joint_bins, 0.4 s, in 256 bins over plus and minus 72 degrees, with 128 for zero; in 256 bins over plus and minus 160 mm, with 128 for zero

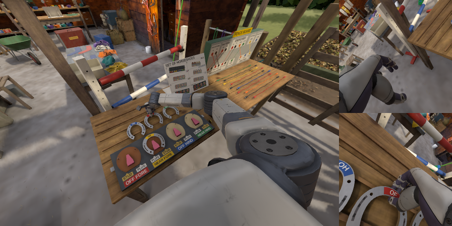R joints 59 38 -80 75 44 -51 49, 659 -233 885, -7 0 -100, 100 0 -7, 15, tips 16 30 124, 21 61 125, 3 59 125, -12 55 121, -28 56 109. L joints 69 81 -62 106 87 -61 4, 531 399 1146, 0 0 -100, -94 34 0, 67, tips 15 -6 124, 24 -87 126, 6 -88 125, -10 -41 66, -22 -39 60. Torso joints 814. Base. Camera 116 -44 1523, 55 -37 -75, -55 -83 0

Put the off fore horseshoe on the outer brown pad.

129 129 130 147 122 113 140 0 129 137 119 128 123 125 128 126 127 128 128 128 128 128 128 128 128 128 128 128 128 128 177 128 128 128 128 128 128 128 128 128 128 128 128 128 128 128 128 128 128 128
